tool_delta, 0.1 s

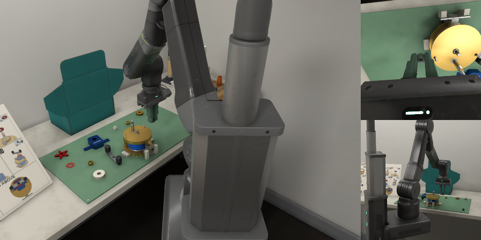R -99 600 975, 0 100 0, -65 0 -76, 14. Base. Camera 703, 1 53 85, 100 -2 0

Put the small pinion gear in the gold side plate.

R497544485500500500492 B500500500
